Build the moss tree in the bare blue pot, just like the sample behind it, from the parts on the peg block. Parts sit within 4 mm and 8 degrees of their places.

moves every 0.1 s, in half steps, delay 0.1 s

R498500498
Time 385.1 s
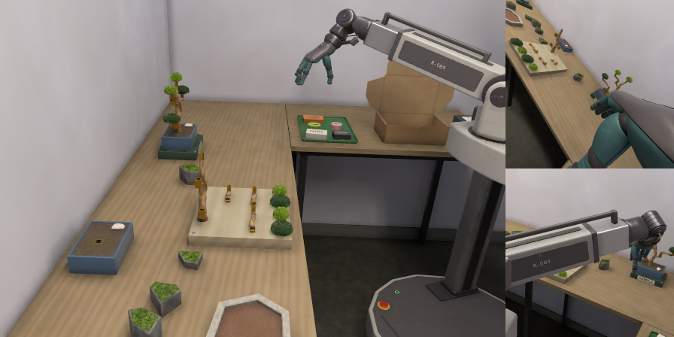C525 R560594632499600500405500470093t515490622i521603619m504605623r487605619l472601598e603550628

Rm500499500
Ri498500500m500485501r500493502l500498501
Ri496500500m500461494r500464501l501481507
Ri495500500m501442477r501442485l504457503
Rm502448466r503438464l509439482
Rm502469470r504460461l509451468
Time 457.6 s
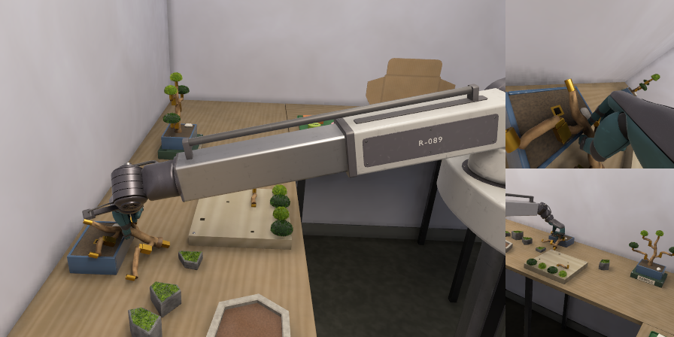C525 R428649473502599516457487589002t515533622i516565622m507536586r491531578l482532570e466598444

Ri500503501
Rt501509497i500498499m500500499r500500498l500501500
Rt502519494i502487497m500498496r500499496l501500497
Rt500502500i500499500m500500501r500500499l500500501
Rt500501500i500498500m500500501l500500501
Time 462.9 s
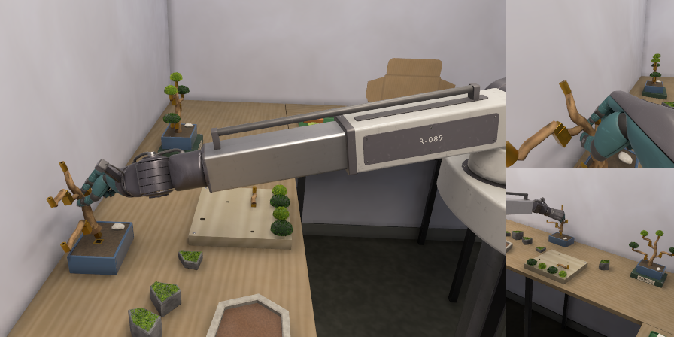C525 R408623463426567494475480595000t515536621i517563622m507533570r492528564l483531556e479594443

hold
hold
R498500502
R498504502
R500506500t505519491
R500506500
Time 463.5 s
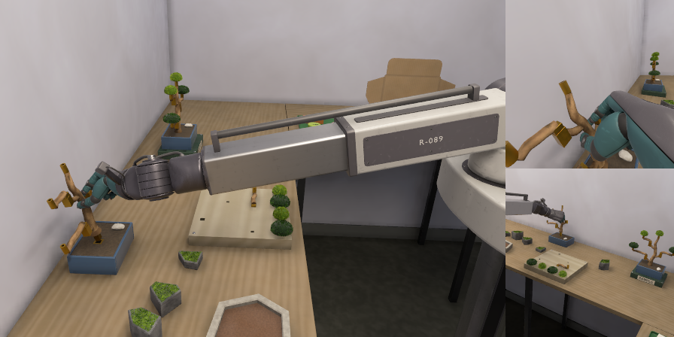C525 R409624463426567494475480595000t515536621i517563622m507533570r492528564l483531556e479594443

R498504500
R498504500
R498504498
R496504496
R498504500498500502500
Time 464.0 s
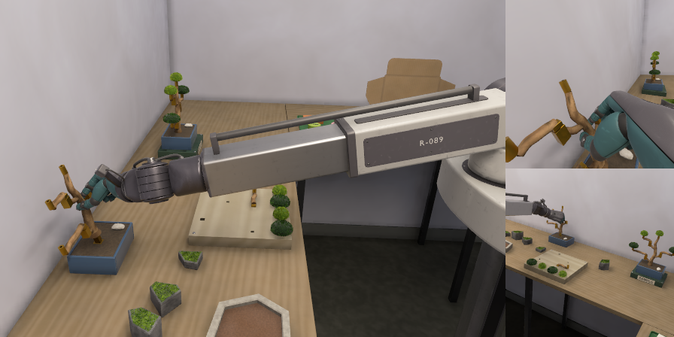C525 R408625463426567494475480595000t516537621i517563622m507533570r492528564l483531556e479595443

R500502504
hold
R500500502
hold
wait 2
R500498500498500500500
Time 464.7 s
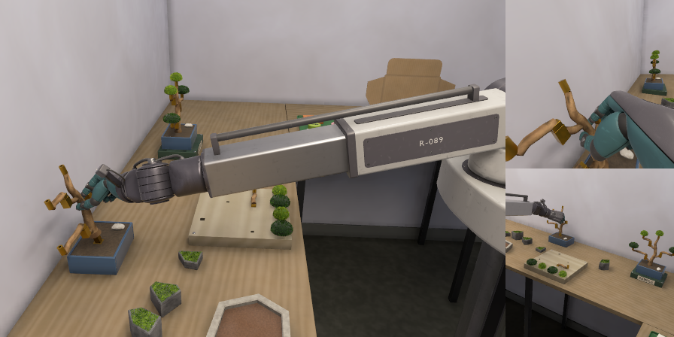C525 R408625463425566494475480595000t517537621i517563622m507533570r492528564l483531556e479596443

R498496500
R492496494508498492500
R486498488518496482500
R490500490514498486500
R496500496
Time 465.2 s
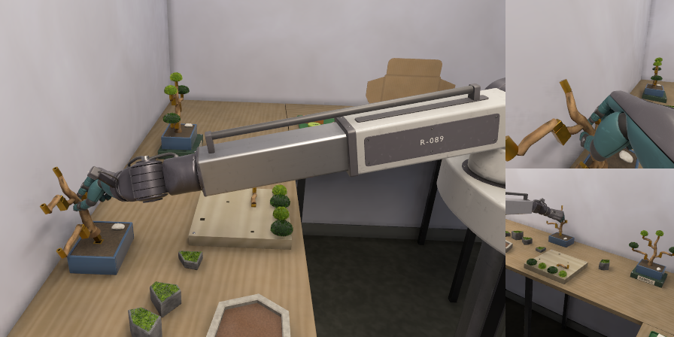C525 R407625461431572498472475593000t516537621i517563622m507533570r492528564l483531556e476594441

hold
hold
R500500502500498500500
R500500504
R502502506500496502500
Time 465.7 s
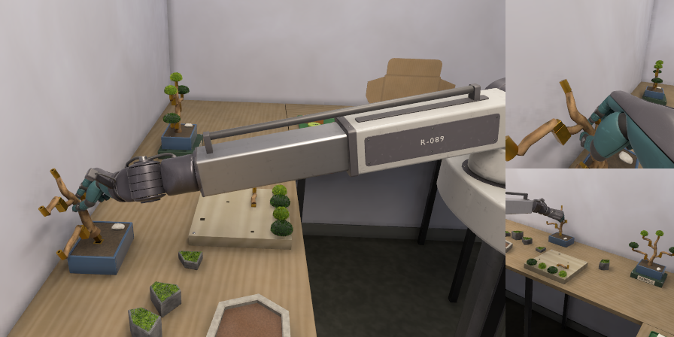C525 R407625462431572498471475592000t516537621i517563622m507533570r492528564l483531556e476594441

hold
R500502502t504518493i502481494
R500504500
R500504500
hold
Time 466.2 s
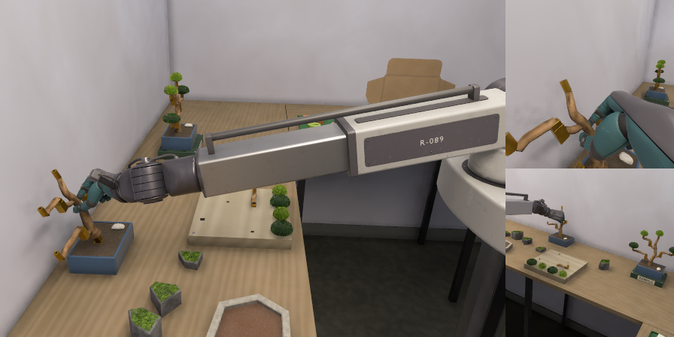C525 R407626462430572497470474592000t517536622i516562622m507533570r492528564l483531556e477595442

Rt504520491i503483495
hold
hold
R498500502498492500500
R496500502496480500500
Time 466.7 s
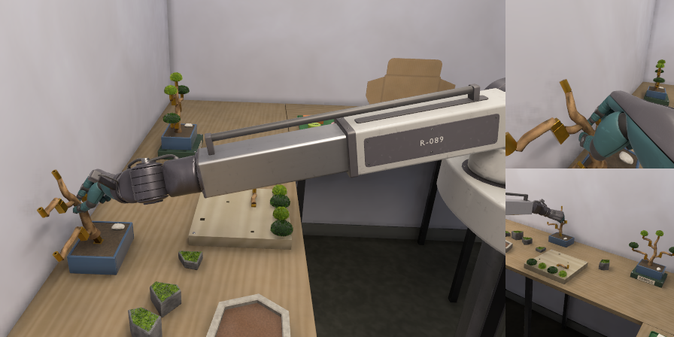C525 R407626462430572495468475591000t517536621i516563622m507533570r492528564l483531556e477595443

R498500504494478500500
R500500504494488502500t502519491
R502500504494498506500
R506500506492500508500
R508498510492500508500
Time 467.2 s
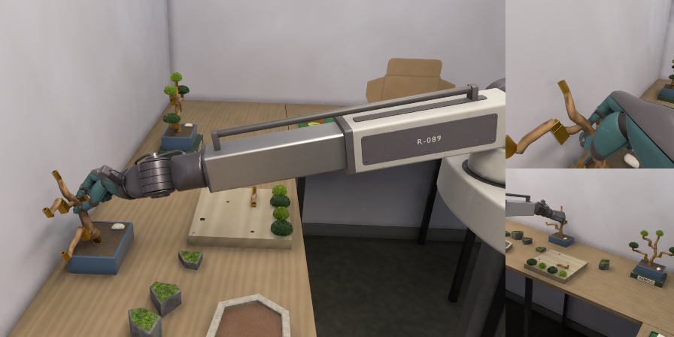C525 R407626462429569485460478589000t516536621i516563622m507533570r492528564l483531556e479595448

R508498510492500508500
R508500510492500508500
R510500510492500510500
R510500510492500510500
R508502508492500508500
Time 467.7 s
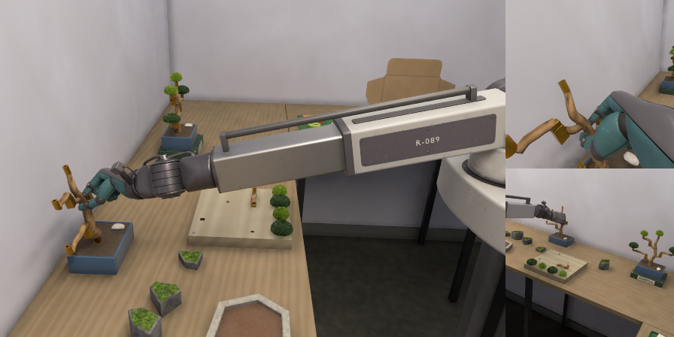C525 R409625464423561480461482590000t516536621i516563622m507533570r492528564l483531556e485598452

R508502508492500508500
R508504510494500508500
R498500500500500498500
R494498496502500496500
hold
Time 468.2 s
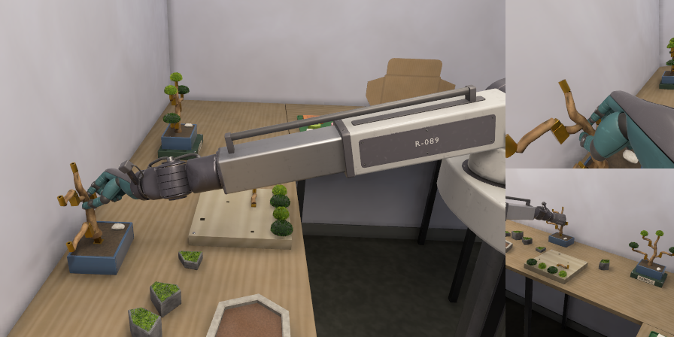C525 R410626465422558478462483591000t516536621i516563622m507533570r492528564l483531556e486599453

hold
hold
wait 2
R502500502498502504500
R508502506494504508500
R510502508494506510500
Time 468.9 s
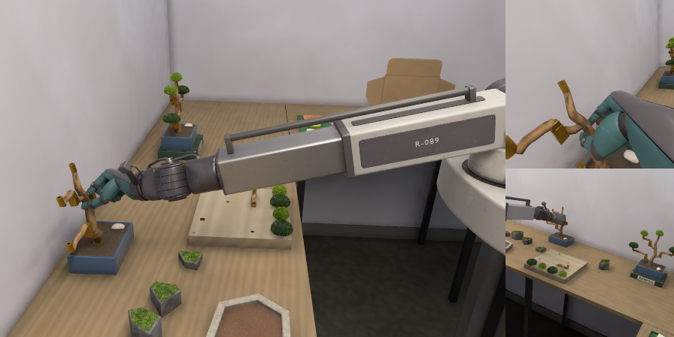C525 R411626465420556478464484592000t516536621i516563622m507533570r492528564l483531556e487600453

R510504508494504510500
R508504508492502510500
R508506510492500508500
R508508508492500508500
R506508508494500506500
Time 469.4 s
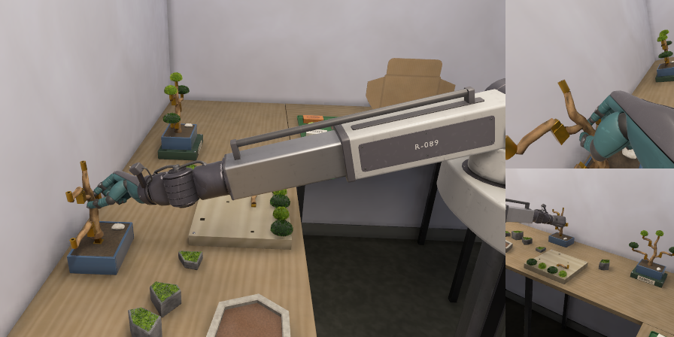C525 R413626467415548477467487593000t516536621i516563622m507533570r492528564l483531556e490603454

R504510506494500504500
R502510504496500504500
R502510502
R500512502498500502500
R500512502
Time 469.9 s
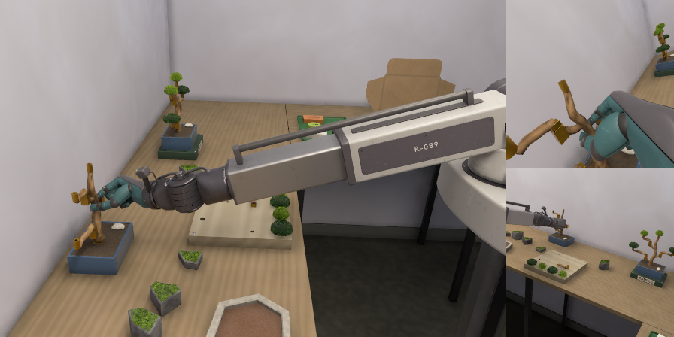C525 R414629468414544475467489594000t516536621i516563622m507533570r492528564l483531556e491606456

R500510502
R500506502
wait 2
Rt502517493
Rt501508497i501491498r500500499
Rt500499500i500501500r500500501
Rr499500500
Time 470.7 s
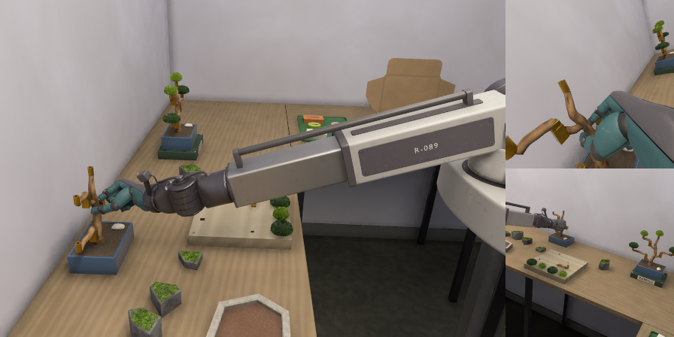C525 R414631468413543475467489594000t516535621i516564622m507533570r492528564l483531556e492608456

Ri500501500r500500499
Rt500500499r500500499
Rt500499500i500501500
Rt500497500i500503500
hold
R508496506i500501500m500500501r500500501l500500501
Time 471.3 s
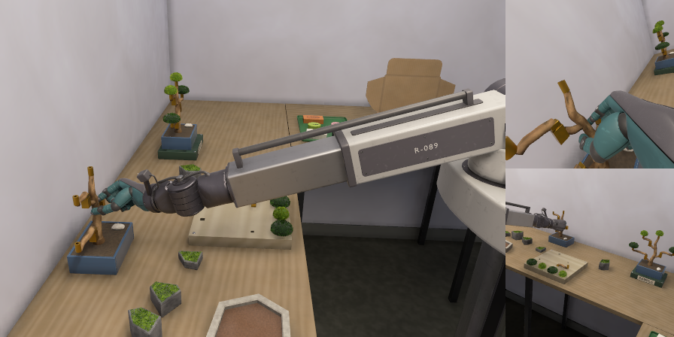C525 R414631468413543475467489594002t516533621i516567622m507533570r492528565l483531556e492608456

R524486514t499497501i499505501m500501509r500501506l499500509
R540480523502500498500i499502501m499504517r499503513l499501514
R553480531506498494500i499498500
R567486541512496486500t500503499m499503508
R579494549518494478500t499500500i500496500
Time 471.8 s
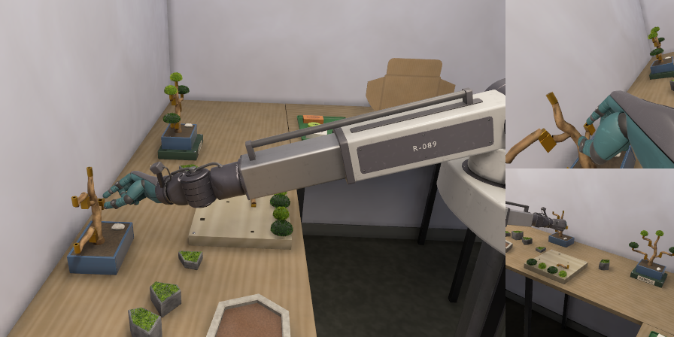C525 R424627474415547475466487593008t515529622i515568623m506536586r491531577l482532569e503602462

R581500552521492472500
R577504551521490470500t500499501
R575508549521490470500t500499500
R575508549521488470500
R575508549519486470500
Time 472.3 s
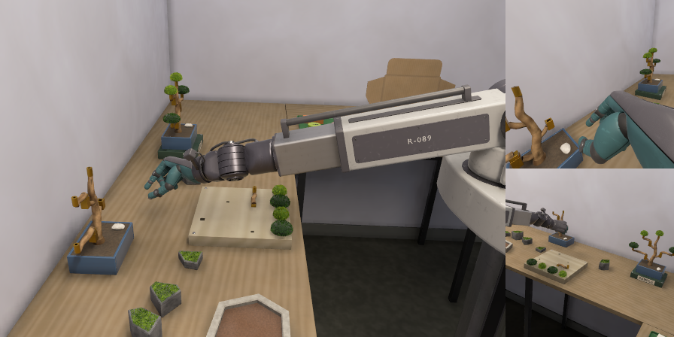C525 R446628488432571481455480587006t515530622i515566623m506536586r491531578l482532570e520594473

R575510551519484470500
R577510551517482472500
R579510553515480472500
R579510553515476472500
R577512553513474472500
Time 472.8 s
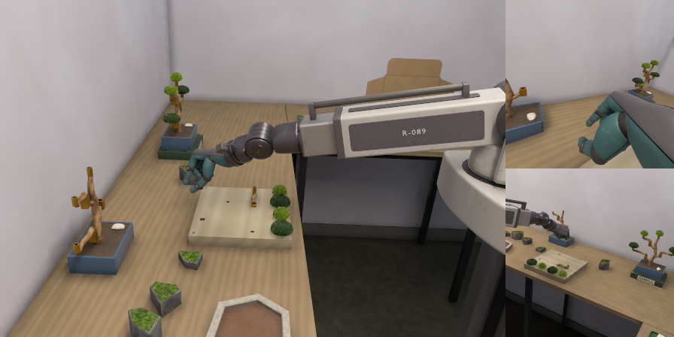C525 R466631501453587485438480576007t515529622i515566623m506536586r491531578l482532570e532589483

R577516553512472474500
R577518553510472476500
R575520551508470478500
R573524549506468480500
R571530549506466480500
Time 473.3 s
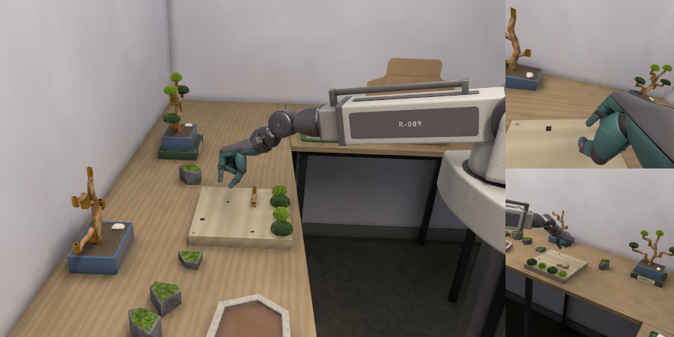C525 R488635516477596485418489556007t515529622i515566623m506536586r491531578l482532570e546586499

R567536547504466480500
R555540537502472484500
R536542523502480490500
R520532512502490494500
hold
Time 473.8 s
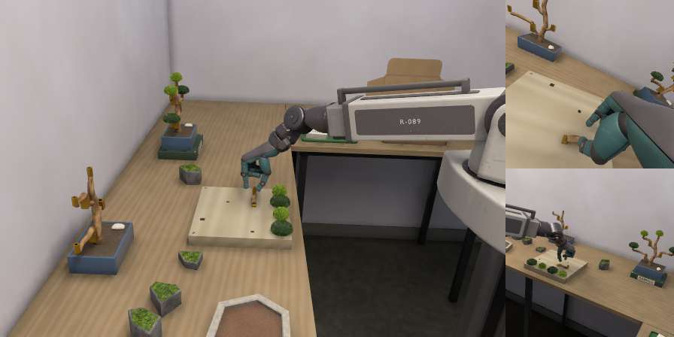C525 R506646526496599484405501531007t515529622i515566623m506536586r491531578l482532570e555591515

hold
hold
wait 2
R496502500
hold
hold
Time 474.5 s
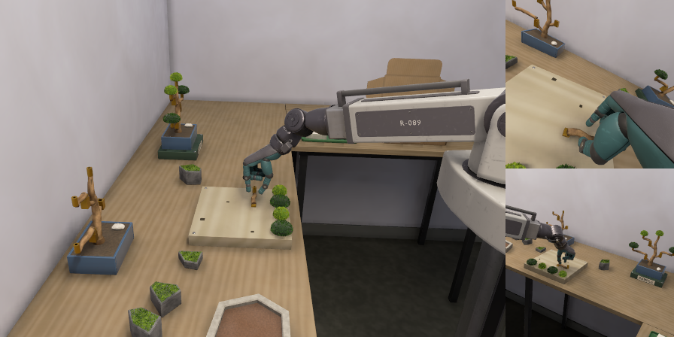C525 R506647527497599485405501531007t515529622i515566623m506536586r491531578l482532570e554592515

R498502498500498500500
R498512498
R498522498
R498526498
R500526498
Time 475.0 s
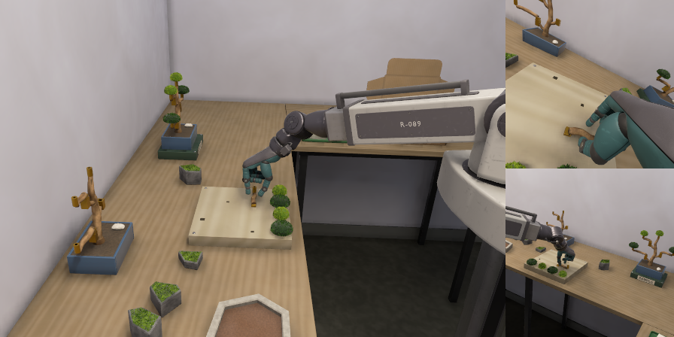C525 R506650527497599485405501530007t515529622i515566623m506536586r491531578l482532570e554595515

R498516500
hold
hold
Rt500503500i500496499
Rt500505500i500495499
Ri500497499
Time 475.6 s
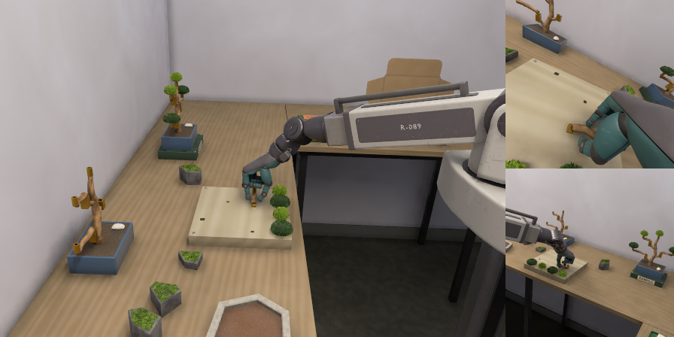C525 R506653526497599485405501530004t515531622i516563622m506536586r491531578l482532570e554596515

Rt500504500i500502500
Rt500504500
Rt500504500i499504501
Rt500504500i499507501
Rt500504500
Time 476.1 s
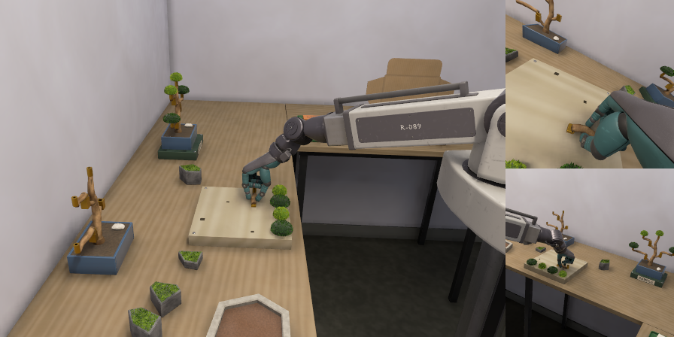C525 R506653526497599485405501530000t515536622i516564622m506536586r491531578l482532570e554596515

Rt500503499i500498500
Rt501513494i502485497m501499497r500499497l501500499
Rt503524487i504472492m501498496r500499496l501499496
Rt505531482i506468487m501498496r500499496l502499496
Rm500498496r500499496l502499496
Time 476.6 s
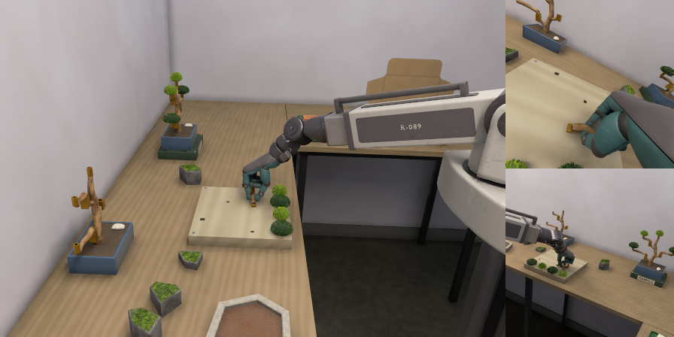C525 R506653526497599485405501530000t515540621i516562622m507536584r491531576l482531567e554596515

Rm500498496r500499496l502500496
Rt505530482m500498496r500499496l501499496
Rm500498496r500499496l501499496
Rm500499496r500499496l500500496
hold
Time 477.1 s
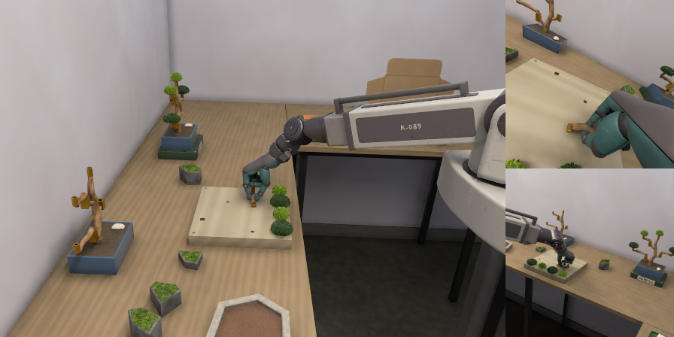C525 R506653526497599485405501530000t515541621i516562622m506535582r492529571l484530562e554596515

Rm500499496r500499496
R498498500494500500500m500499496r500500496l500501498
R498496502484500500500
R498494504480500500500m501499496r500500496
R498490504482500500500m501499496
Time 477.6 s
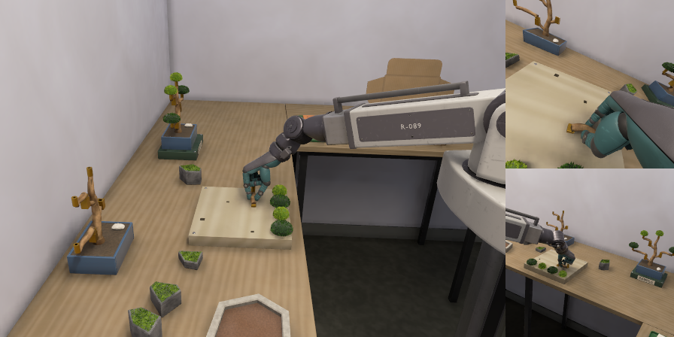C525 R506653527497597476405504530000t515541621i516562622m506534576r492529566l483531557e554597519

R498486504488500500500
R500486502m500499496r500500498
R498484500502500500500
R498478500506500500500
R490468494506500500500
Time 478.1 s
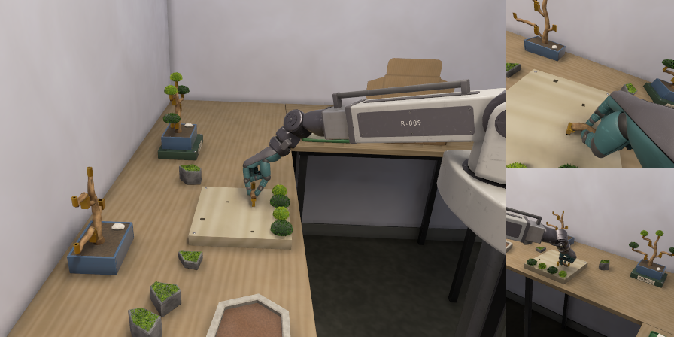C525 R506649527496596472405505530000t515541621i516562622m507533572r492528565l483531556e554595521

R474456484506502502500
R451448473510502506500
R429450461514502508500
R415454456514504510500
R409456452514504512500
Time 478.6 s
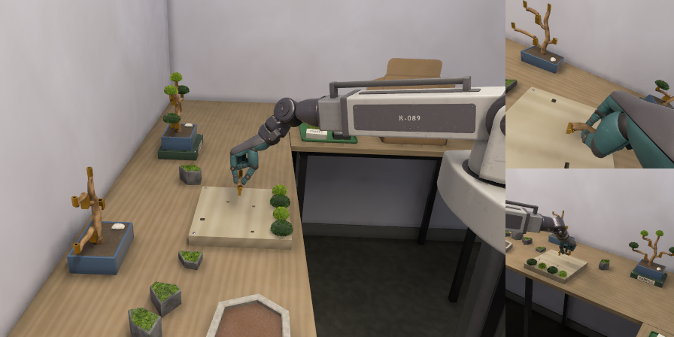C525 R494637521492598481405498531000t515541621i516562622m507533571r492528565l483531556e548585513

R407460452514502512500
R407462452514502512500
R409462452512502512500
R409462452512502512500
R407464452512502512500
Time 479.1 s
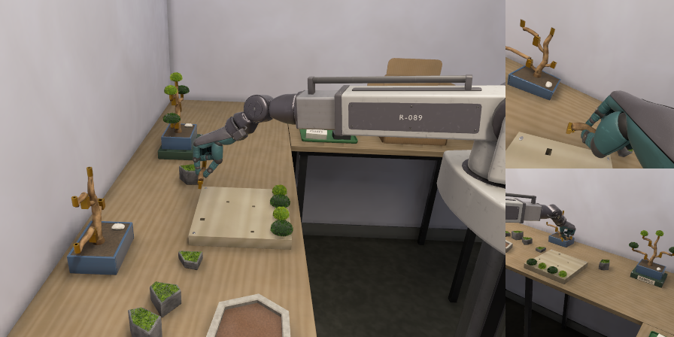C525 R467624507481598496407483532000t515541621i516562622m507533571r492528565l483531556e526578495

R407466452512502512500
R407468452512502512500
R407472452512500512500
R405476452512500514500
R405480452512500516500
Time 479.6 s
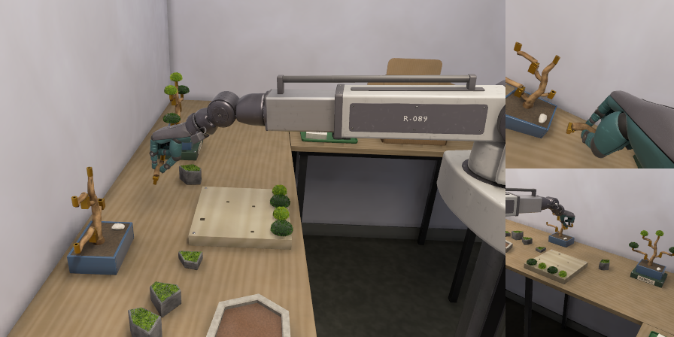C525 R444617495472596506409471531000t515541621i516562622m507533571r492528565l483531556e510575483

R405490452512500516500
R405500452514500516500
R419514460512502514500
R445528471508502510500
R470528485506500506500
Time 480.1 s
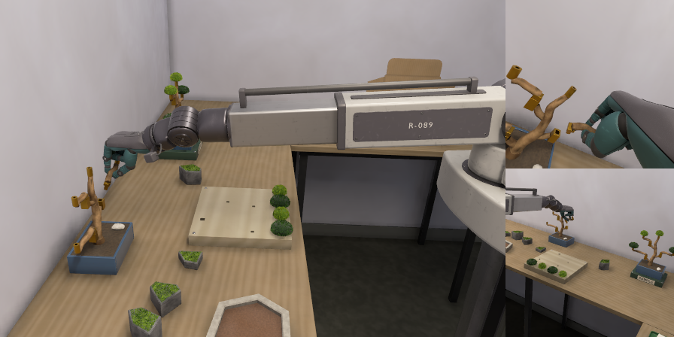C525 R420616483460590517414457527000t515541621i516562622m507533571r492528565l483531556e491579469

hold
hold
R500502502
hold
R500502500
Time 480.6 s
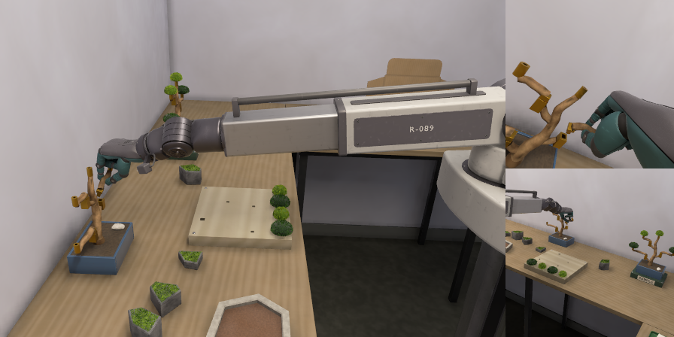C525 R417619481458589519415455526000t515541621i516562622m507533571r492528565l483531556e487584467

R500504500502498498500
R500506498
R500506500502498498500t505528483i506469487m500500498
R500506500502498498500
R500506500
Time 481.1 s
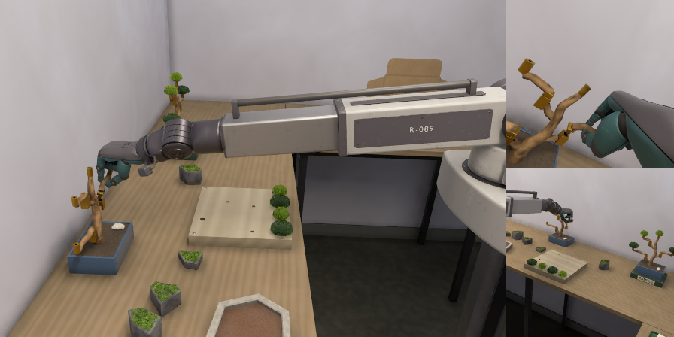C525 R417621481459589519414456524000t516541621i516562622m507533570r492528565l483531556e487585467

hold
R500502498
R502502498500500498500
R502502498498500496500
R498500502492502490500
